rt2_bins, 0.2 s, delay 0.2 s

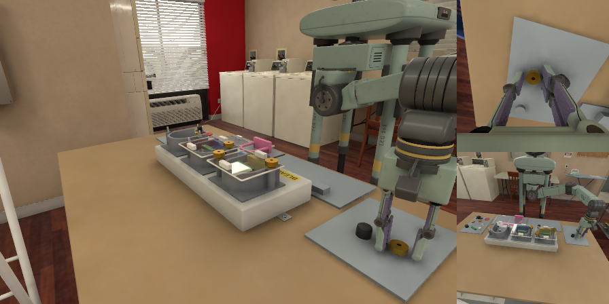R 654 394 22, 0 0 -100, 17 -99 0, 34. Base. Camera 1073 500 309, -56 -75 -34, -79 61 -3

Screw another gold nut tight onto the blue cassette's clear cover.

0 128 128 128 128 128 128 218 128 128 128
